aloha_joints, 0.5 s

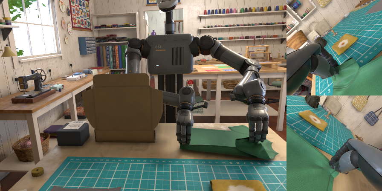R joints 45 9 -67 74 -7 -77 88, 624 70 44, 24 -4 -97, 95 -18 24, 0, tips 14 44 123, 23 47 124, 6 52 127, -13 48 121. L joints 29 58 -40 90 37 -33 34, 695 313 93, 26 -5 -96, -95 17 -26, 0, tips 16 -39 124, 24 -51 125, 6 -51 127, -13 -47 121. Torso joints 778. Base. Camera 1509 7 470, -96 -13 -24, -12 99 -4
[0.498, 1.010, -0.702, 1.572, 0.649, -0.581, 0.587, 0.00, 0.016, -0.039, 0.124, 0.024, -0.051, 0.125, 0.006, -0.051, 0.127, -0.013, -0.047, 0.121, 0.783, 0.161, -1.174, 1.287, -0.117, -1.337, 1.544, 0.00, 0.014, 0.044, 0.123, 0.023, 0.047, 0.124, 0.006, 0.052, 0.127, -0.013, 0.048, 0.121, 0.778, 0.000, 0.000, 0.000]

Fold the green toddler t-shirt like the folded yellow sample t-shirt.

[0.403, 1.042, -0.644, 1.658, 0.570, -0.551, 0.643, 0.00, 0.022, -0.078, 0.104, 0.022, -0.029, 0.114, 0.006, -0.036, 0.118, -0.012, -0.048, 0.121, 0.765, 0.173, -1.199, 1.324, -0.181, -1.357, 1.579, 0.00, 0.022, 0.078, 0.103, 0.022, 0.027, 0.113, 0.006, 0.037, 0.118, -0.013, 0.047, 0.121, 0.778, 0.000, 0.000, 0.000]
